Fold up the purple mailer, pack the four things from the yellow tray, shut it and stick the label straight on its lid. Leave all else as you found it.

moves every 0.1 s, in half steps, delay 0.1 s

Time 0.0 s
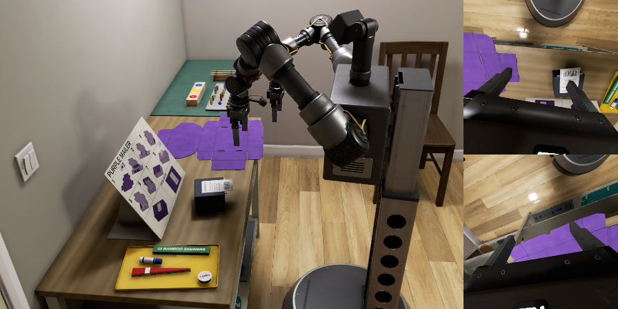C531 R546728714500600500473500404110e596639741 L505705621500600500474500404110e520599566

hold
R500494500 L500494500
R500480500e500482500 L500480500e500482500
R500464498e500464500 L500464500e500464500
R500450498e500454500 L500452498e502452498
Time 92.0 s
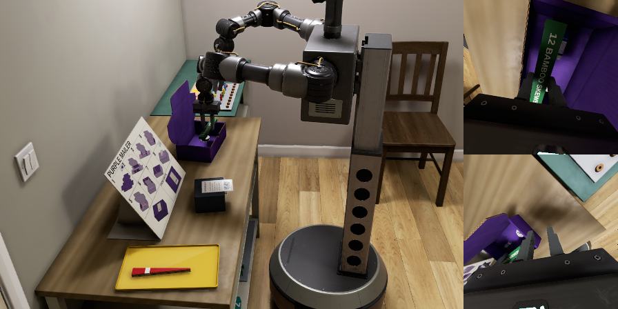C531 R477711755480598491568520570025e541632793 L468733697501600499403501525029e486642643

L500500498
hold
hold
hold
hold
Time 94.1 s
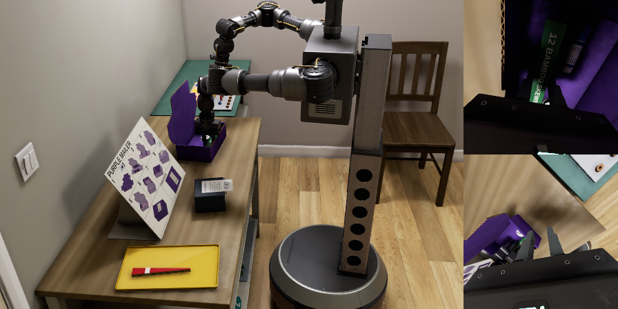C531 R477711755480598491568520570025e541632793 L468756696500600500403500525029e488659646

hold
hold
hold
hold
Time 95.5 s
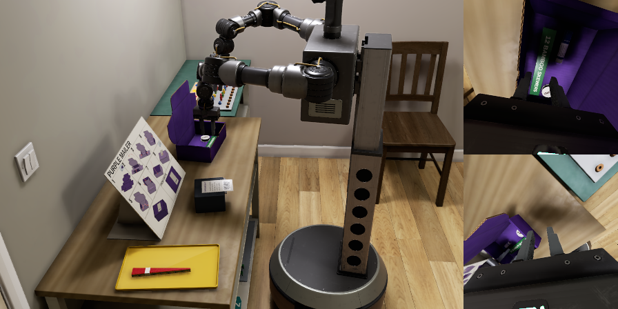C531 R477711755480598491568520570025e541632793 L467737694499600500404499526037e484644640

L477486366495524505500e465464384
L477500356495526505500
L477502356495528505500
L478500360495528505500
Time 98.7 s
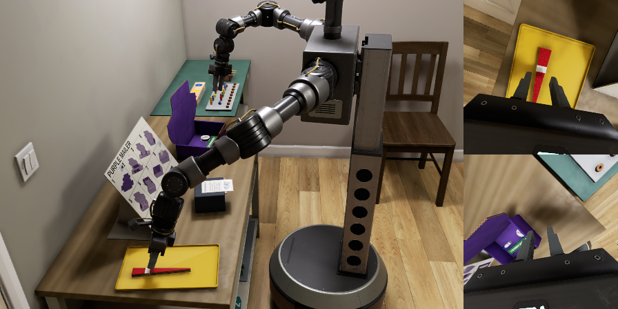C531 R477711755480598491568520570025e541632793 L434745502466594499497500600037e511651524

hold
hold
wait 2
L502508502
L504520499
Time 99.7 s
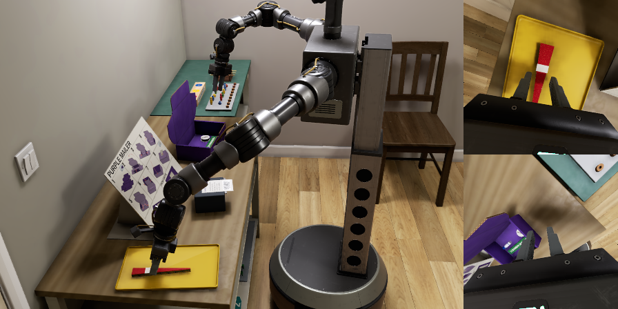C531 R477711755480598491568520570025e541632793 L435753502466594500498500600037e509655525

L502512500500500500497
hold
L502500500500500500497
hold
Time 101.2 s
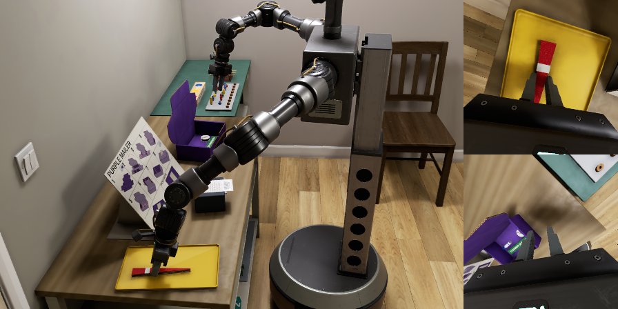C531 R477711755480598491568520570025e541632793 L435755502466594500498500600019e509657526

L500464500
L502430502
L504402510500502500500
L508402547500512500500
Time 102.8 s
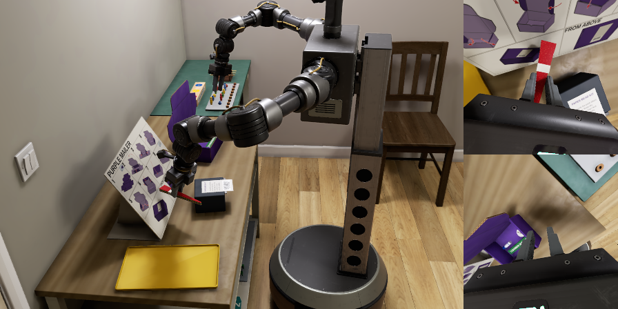C531 R477711755480598491568520570025e541632793 L447732576473594520560500580019e509643525

L524500636500536500500
L524500636502536500500e436494571
L524500636502536500500e436494581
L524502638500536500500e436494591
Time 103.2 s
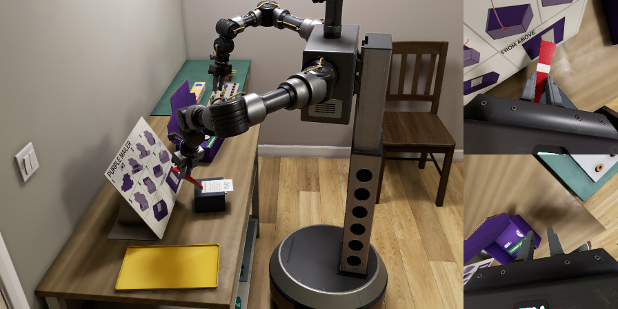C531 R477711755480598491568520570025e541632793 L452732605479594527579500561019e496642538

L524502636500536500500
L524498638502536500500
L526500636500536500500
L524500638500536500500
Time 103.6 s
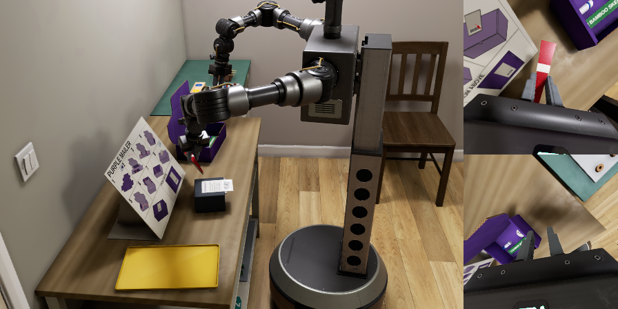C531 R477711755480598491568520570025e541632793 L457733634487594531592500538019e483642558

L524500638500536500500e464500619
L523500634502536500500e473498622
L523498634502536500500
L525498634500536500500
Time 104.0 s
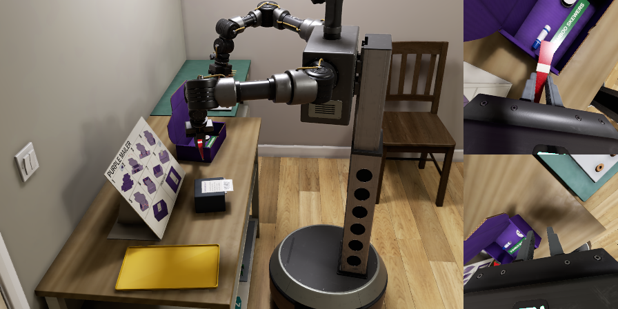C531 R477711755480598491568520570025e541632793 L462733663496594534599500513019e475642584

L527504633500536500500
L522500628500534500500
L520500612500528500500
L515498581502520502500
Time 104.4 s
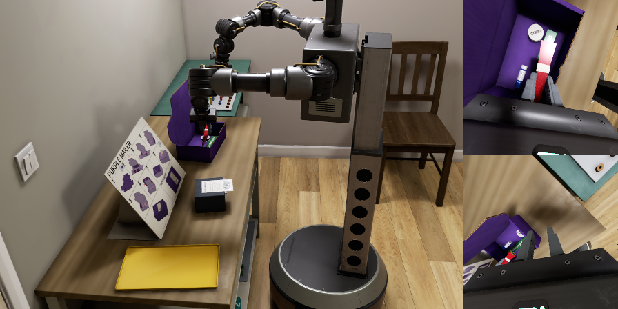C531 R477711755480598491568520570025e540631793 L467733691505594533599499486019e475643611

L510498551502514502500
L503500520
L501500504500502500500
hold
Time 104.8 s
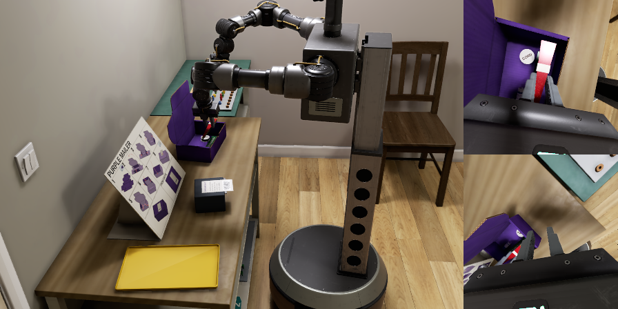C531 R477711755480598491568520570025e541631793 L470733703508594533597500476019e478644624

hold
hold
L500512500
L500528500
L500550500
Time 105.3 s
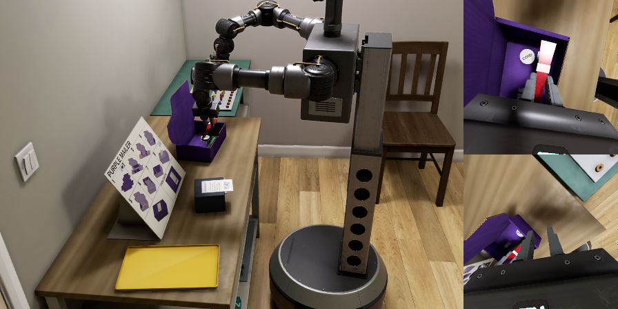C531 R477711755480598491568520570025e541631793 L469734703508594533597500475019e478644624

L500566500
L500566500
L500554498
L500538500
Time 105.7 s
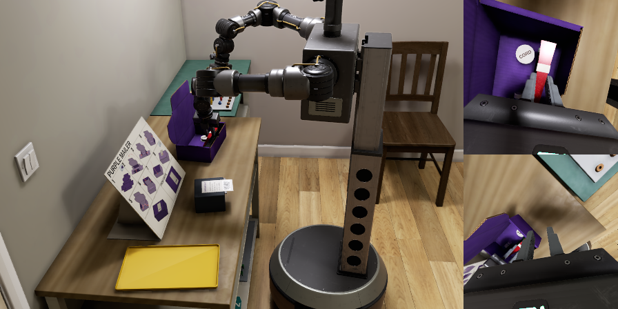C531 R477711755480598491568520570025e541631793 L469746703509594533597500475019e479653626

L502528500500500500511
L502516500
hold
hold
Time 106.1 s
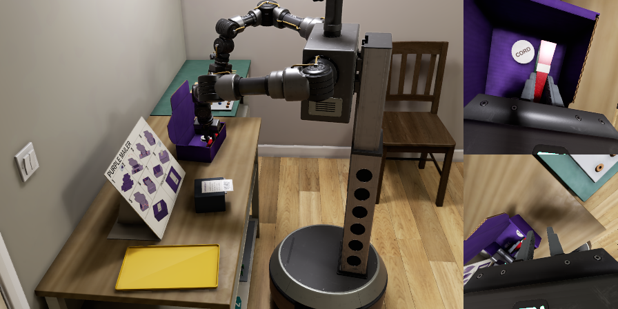C531 R477711755480598491568520570025e541631793 L470753703509594533597500475027e480657628

hold
hold
hold
R497498492500492500500 L500484500
R493496483502480500500 L500466500500500500494
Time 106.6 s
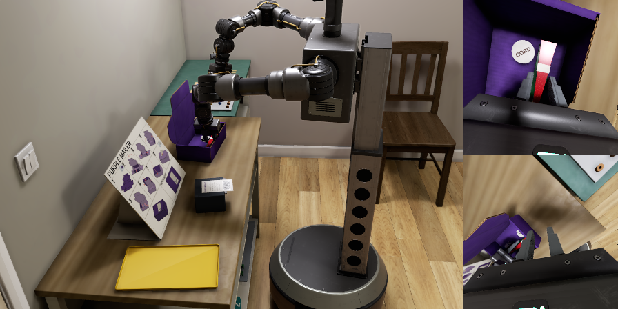C531 R477711755480598491568520570025e541631793 L470752703509594533597500475030e480657628

R484492466508460501500 L498434500
R478490451510440500500 L499408496
R472486436514422500500 L491388481498500502500
R467484430516410499500 L480390461494500503500
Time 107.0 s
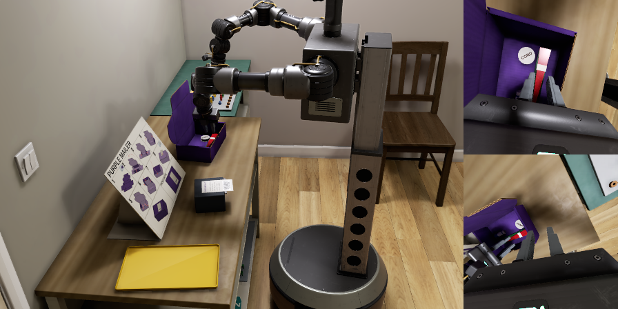C531 R473710747483598490540516590025e535629788 L469737703508594533597500475024e478648625

R462482437516404499500 L463406435488500504500
R460484452516400499500e455464418 L449424411483500505500
R457484474516400501500e466460424 L443434398481500507500
R457482495514402502500 L441438398479500507500
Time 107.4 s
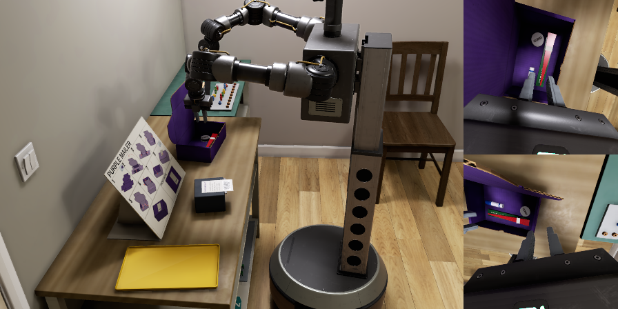C531 R465706735490599493472504596025e525623772 L461718688505597525597502476024e477632616

R454482515516402499500 L432438403475498508500
R454482530516404499500 L420444418471498511500
R457484533514414500500 L406454442468500513500
R462486528510428500500e485498456 L404464467466500514500
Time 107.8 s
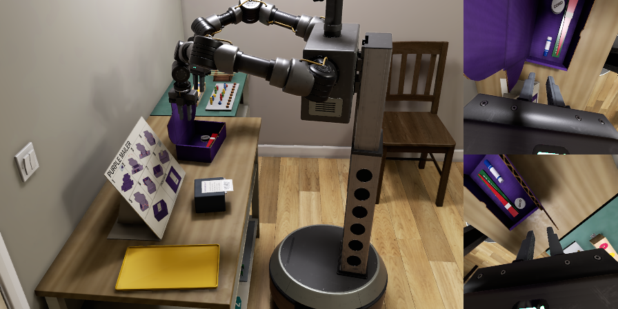C531 R456702739494600499417496556025e519617757 L445706668497600507597504476024e479619612

R473492521508448501500e489506471 L423474488473500510500
R486498514506470501500e494508487 L453484497483500509500
R493498505504486501500e497506492 L475492498491500506500
hold
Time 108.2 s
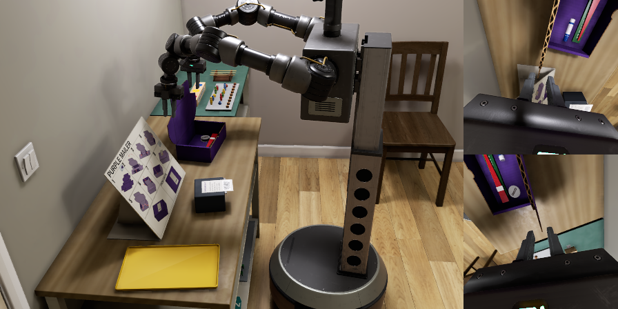C531 R451701743493600502404493526025e517617750 L431701666491599491597507475024e484618630

hold
R500498500500500500500
R500500502
hold
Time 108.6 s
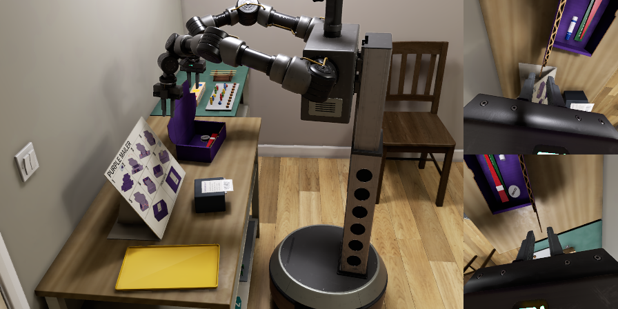C531 R450701742493600502403493525025e516618749 L431701665490599490597507475024e484619633

R502506500500500500495 L502506500500500500495
R502516498 L502516498
R502530498 L502530498
R502544498500500500495 L502544498500500500495
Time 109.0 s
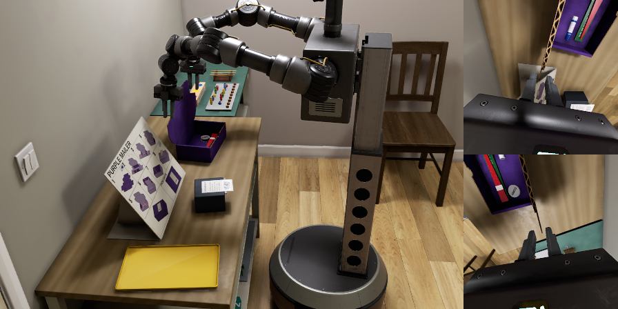C531 R450703742493600502403493525020e516618750 L431703665490599490597507475019e484620632

R502546498 L502546498
R502536498 L502538498
R503522495500500500495 L502522498500500500496
R502508498
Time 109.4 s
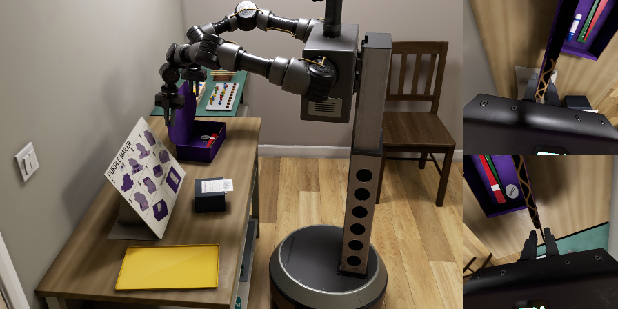C531 R451712742493600502403493525010e515623751 L431712665490599490597507475010e482624631

R502500500500500500497 L502500500500500500497
R500500500
R500500500500500500497 L500500500500500500497
hold
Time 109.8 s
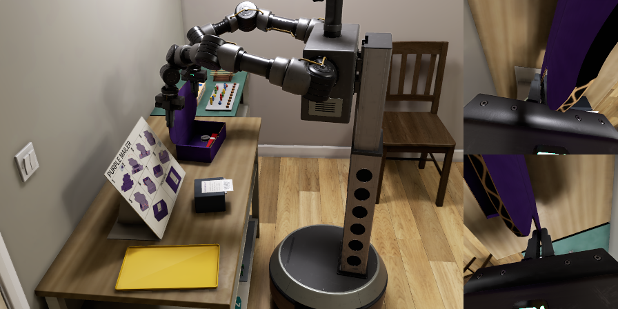C531 R451712742493600502403493525002e515624751 L432712665491599490597507475003e482625631

hold
hold
R504500497498508500500 L504500499500490500500
R510500496498522500505 L510500498502476500505
R515500494496540501500 L516500499502460500500
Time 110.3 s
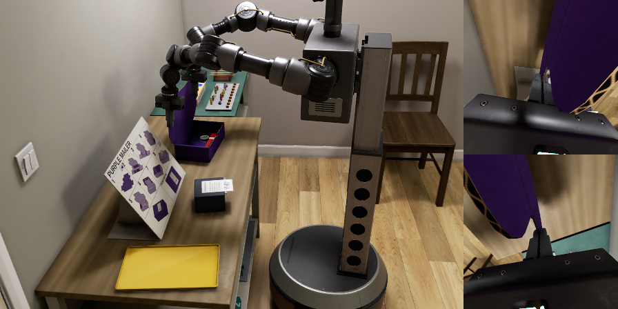C531 R451712742494600502404493527002e515624751 L432712665491599490597507478002e482625631

R521498491496552503500 L522498500504448499500
R524498484494566503500 L529498502504434499500
R525498478494576501500 L533498505506424499500e496496488
R524500474494582501500 L534500511506418497500e501490492
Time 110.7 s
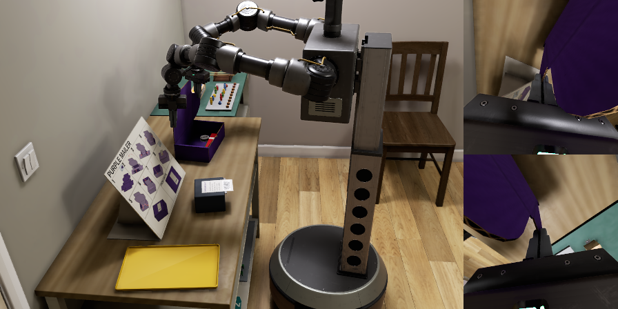C531 R455712740493600502420493559002e517625756 L436712664495599489599507514002e481626629

R522500470492584501500e504504512 L535500517508414497500e497496494
R517500469492584501500e501500504 L532500521506416499500e499498494
R513500468494580501500e499494494 L528500522506422499500e497500494
R513504468494572503500e500500498 L526504522506428499500e498496486
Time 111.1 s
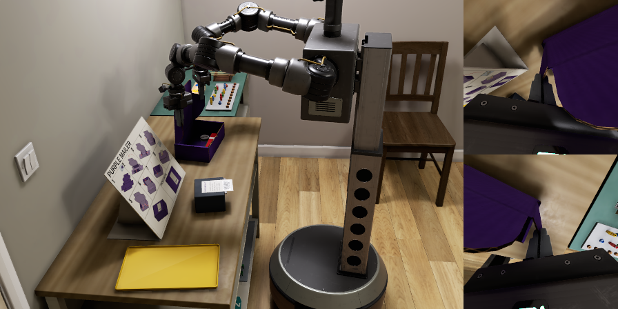C531 R459712734493600502468496595002e517626758 L443712667501600492573504568002e481625628

R517506467495566507500e501504506 L527506520509432503500
R520512471496558515500e507502519 L533512515510442511500
R526518474500546528500e513502532 L536518510514454524500
R531524479504530540500e517510542 L537526504516470536500
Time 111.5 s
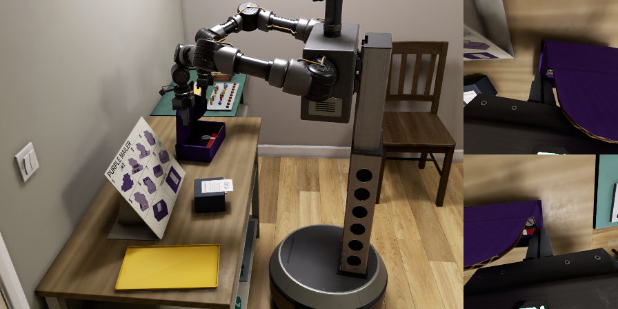C531 R462714728489599503516499599002e518626759 L448714671500600498533502594002e479626622

R536532484507514545500e511520533 L538532496515486542500
R535536490510504549500 L538538494513496546500
R533542493512500551500 L535542492514500550500
R528540496513496546500 L529540491509504545500
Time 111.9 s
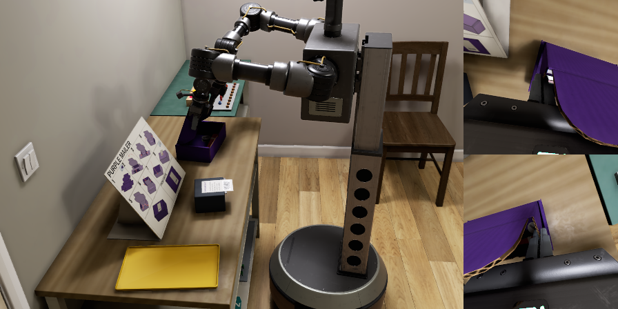C531 R469720724458590511529502596002e520629766 L456720671469595508520499598002e476629611

R522536499516490538500 L520536489502510540500
R512526502516488524511 L511526490498512529500
R506512501508494511500
L500502500
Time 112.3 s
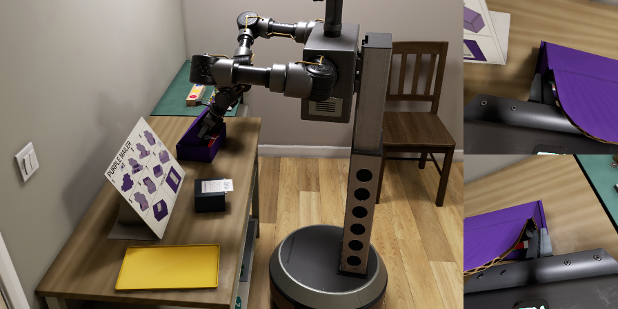C531 R474727724435574516523499597002e517638762 L461727669444582514526501597002e476635615

R500500500500500500500
hold
hold
R504494499
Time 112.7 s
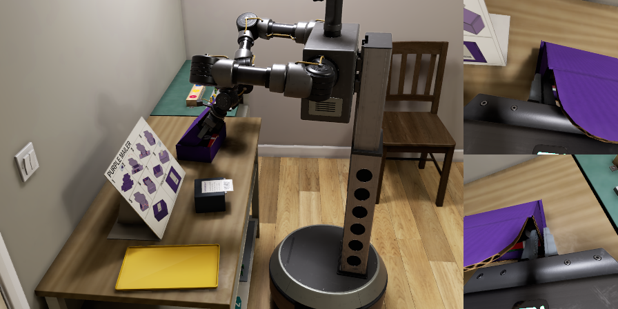C531 R475727724434573517523499597013e517639762 L461727669443581514527502596002e476636615

R514482496
R531464493e493448471
R549446492e490404439
R561440517498504498500e506392459
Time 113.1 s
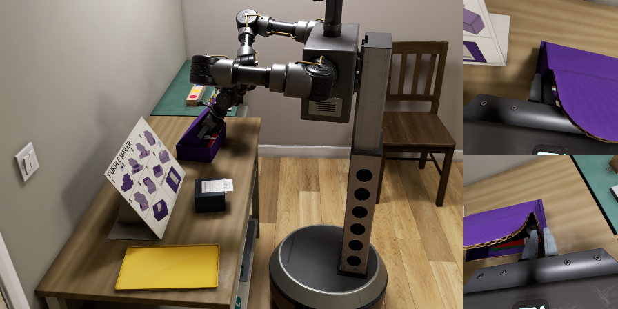C531 R479722723434573516523499597013e516634759 L461727669443581514527502596002e476636615

R564444561493510497500e532420533
R547446580481522493540e561440602
R519440568464538488540e582444619
R489434534453548485540e582442598
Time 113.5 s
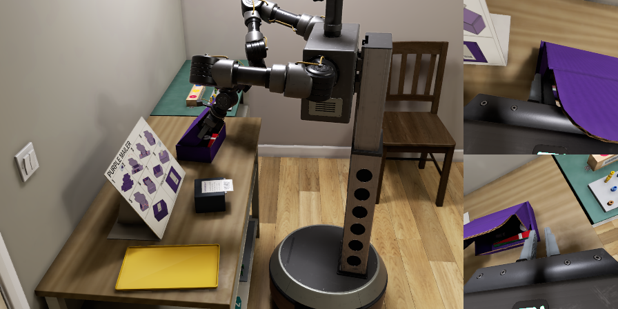C531 R490710734438577516534508594024e522616763 L461727669443581514526502596002e476636615

R465430497451552484540
R454430477449552482540
R451432471449552482540
R448440464447554484500
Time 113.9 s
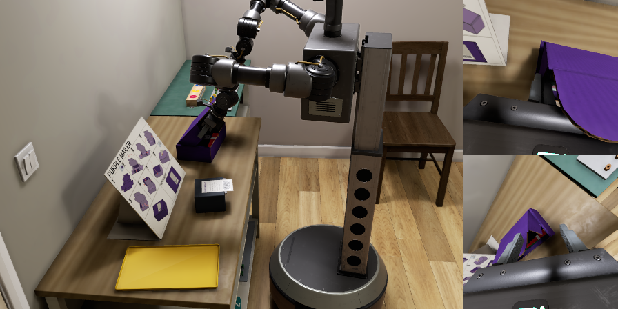C531 R483696734452588506567532567082e536606778 L461727669443581514526502596002e476636616

R445454444447554484500
R442476416451552484500
R440494392455548485500e449524445
R438506378455546487500e443532436
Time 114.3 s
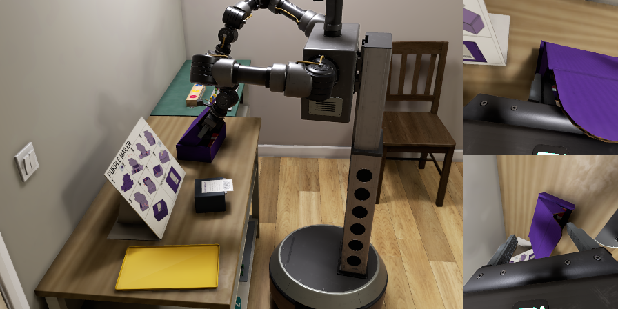C531 R471688720462592489589539522100e534606776 L461727669443581514526502596002e476636615

R440510378457544487500
R450516390462538490500
R466524414470530493500
R483530444481520495500
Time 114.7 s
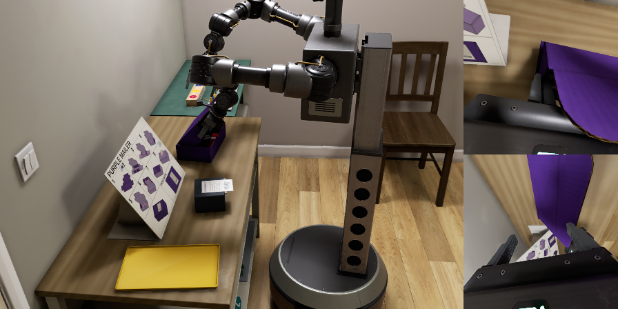C531 R460690696465590474593532484100e523614763 L461727669443581514526502596002e476636615

R500534474
R509526493
hold
R502502502
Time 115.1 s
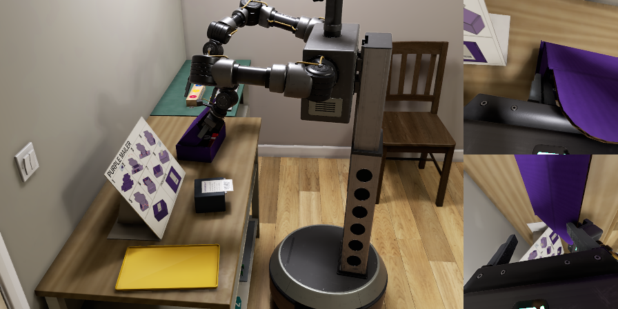C531 R459696691465589471593529476100e519621760 L461727669443581514526502596002e476636616

R500502500
hold
R500500500498500500500
hold
L500500500500500500511
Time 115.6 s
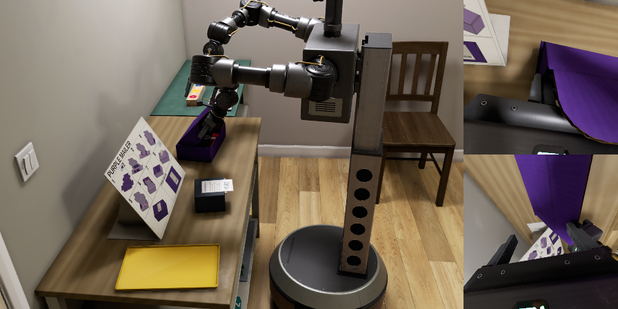C531 R459696691465589470593529476100e519621760 L461727669443581514526502596002e476636616

hold
R500500498
hold
hold
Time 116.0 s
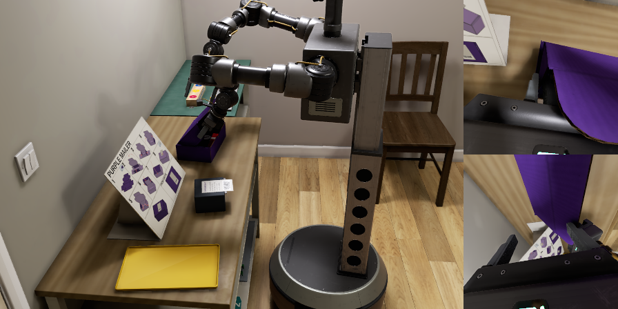C531 R459696691465589470593529476100e519621760 L461727669443581514526502596013e476636616

hold
L506494499
L517480495e504476512
L532462487502504502500e510442513
L546446472505510503500
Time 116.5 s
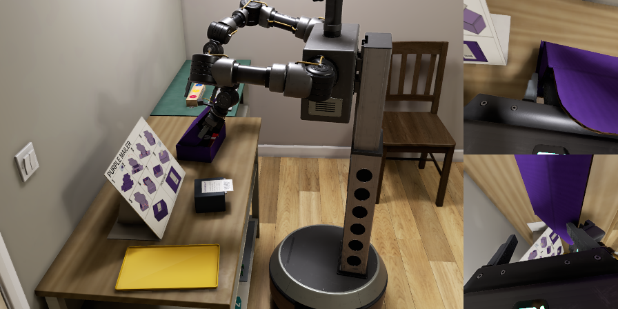C531 R459696691465589470593529476100e519621760 L462726669443581514526502596013e477634616

L540454461507520505500
L513478457511528504500e485510383
L493500455513532504500e485552328
L486508452513534506500e500580297
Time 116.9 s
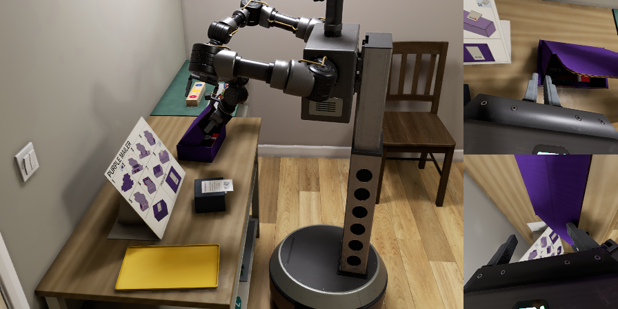C531 R460696691464588470593529476100e519621760 L470717662443578526539498592013e476626606

L489508455513536508495e525592287
L491508467515536508500
L491508479516538510500
L490510485516538510500
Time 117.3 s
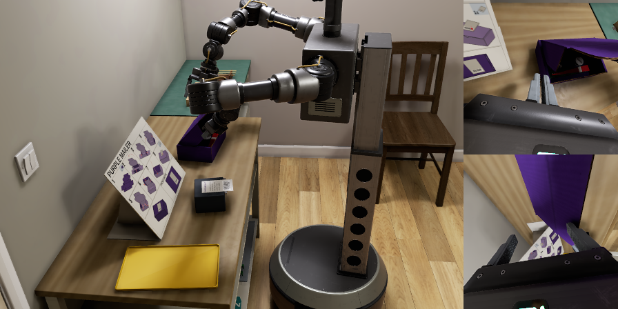C531 R459696691465589470593529476100e519621760 L467719654450573546561492579006e480643566

L490514489518542511500
L491524506524556512500
L493532517529570516500
L494536523531578519500e513540494
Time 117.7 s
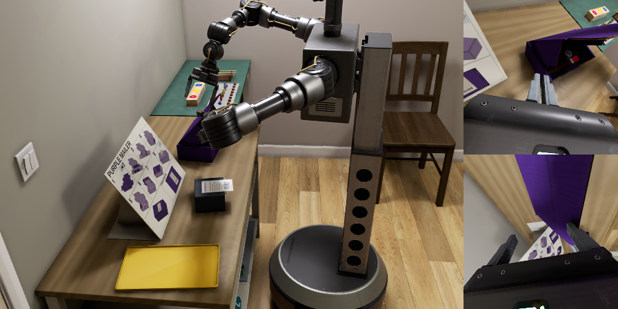C531 R459696691465589470593529476100e519621760 L466723652464563569583488555006e492658544

L496538523531578519500
L497536521531574517500
L501532516527564514500
L502524510520548509500
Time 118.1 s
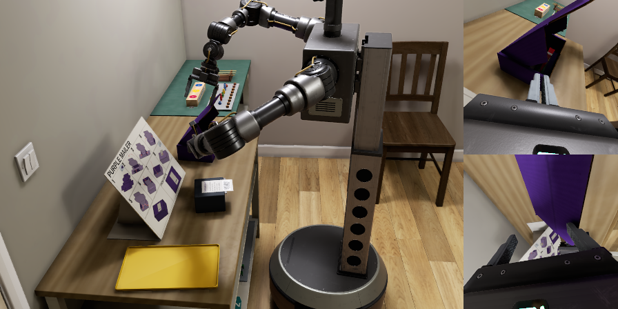C531 R459696691464589470593529476100e519621760 L465730657502543590600494501006e492666547

L503512506511530506500
L503506504505514503500
hold
L502500500
